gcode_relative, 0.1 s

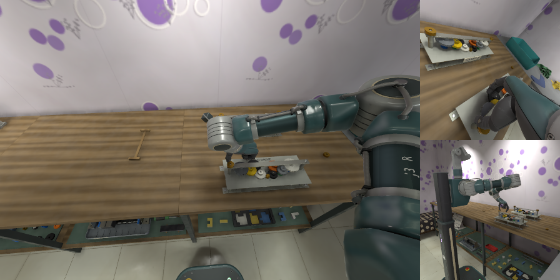R 466 -139 110, 1 1 -100, 46 -89 -1, 56, tips 25 9 124, 24 80 125, 6 80 125, -10 40 66, -21 39 59. Base. Camera 134 -7 589, 66 -5 -75, -7 -100 0

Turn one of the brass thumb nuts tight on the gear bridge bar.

G91 G1 X-4.9 Y0.1 Z0.3 A0.0 B0.0 C0.0 S47.7
M100 (thumb) -0.6 1.3 -0.5
M100 (base) 0.3 0.0 0.0
